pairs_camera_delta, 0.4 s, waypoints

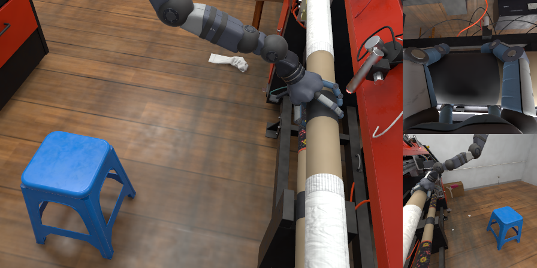R 348 -58 1005, 66 62 41, 69 -72 -1, 88, tips 0 -59 146, 48 -11 145, -6 45 146, -46 12 145. Base. Camera 1658, 5 -65 -76

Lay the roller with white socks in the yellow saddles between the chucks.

position x=+1 y=+16 z=+18 rotation rx=-0.1 ry=-0.5 rz=+0.6 grip=-14 thumb thumb_x=+0 thumb_y=+26 thumb_z=-3 index index_x=-35 index_y=+11 index_z=-9 middle middle_x=+6 middle_y=-33 middle_z=-11 ring ring_x=+35 ring_y=-12 ring_z=-11 | base forward=+0 left=+0 turn_left=+0.0
